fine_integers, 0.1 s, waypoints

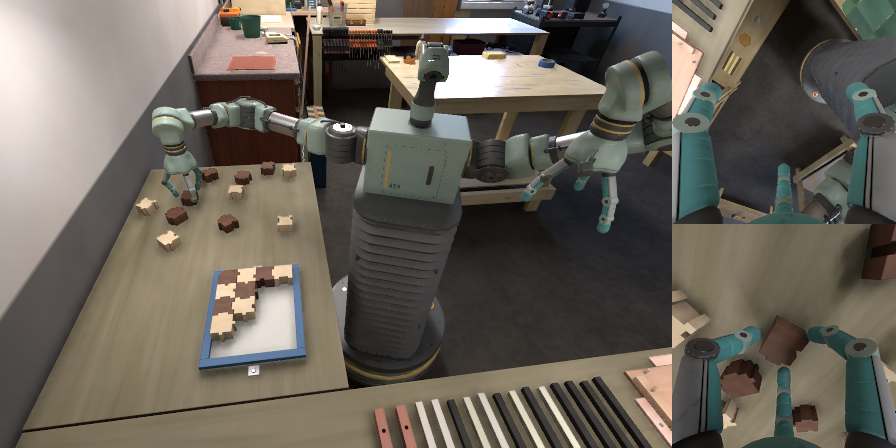R 163 -698 37, 0 0 -100, -33 95 0, 61, tips 0 -39 147, 33 19 147, -34 19 146. L 317 309 291, 0 0 -100, 0 -100 0, 142, tips 0 82 147, 71 -41 147, -71 -41 147. Base. Camera 982 -50 703, -75 -14 -64, -21 98 3
16252,-69845,3664,5204,-30967,-13,6146,0,-3887,14679,3328,1946,14674,-3361,1931,14633,31746,30933,29106,-31402,-14,32,14210,0,8201,14657,7107,-4109,14652,-7107,-4107,14653,0,0,0

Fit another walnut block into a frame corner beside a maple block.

16236,-69887,3335,5237,-30901,-12,6183,0,-3873,14693,3412,1907,14665,-3397,1940,14640,31728,30964,29105,-31412,-14,15,14210,0,8202,14656,7107,-4109,14652,-7107,-4107,14653,-20,59,9
